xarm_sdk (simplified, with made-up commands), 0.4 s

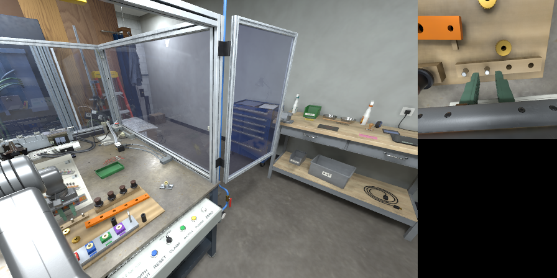R 729 -13 69, -1 0 -100, 0 100 0, 25. Base. Camera -105 -68 707, 61 -67 -42, -74 -67 0
arm.set_servo_cartesian([729.1, -12.7, 68.7, -179.9, -0.3, -179.8])
arm.set_gripper_position(191)
base.move(0.0, 0.0, 0.0)

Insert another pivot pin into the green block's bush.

arm.set_servo_cartesian([728.6, -12.7, 59.3, -180.0, -0.1, -179.8])
base.move(0.0, -0.1, 0.0)
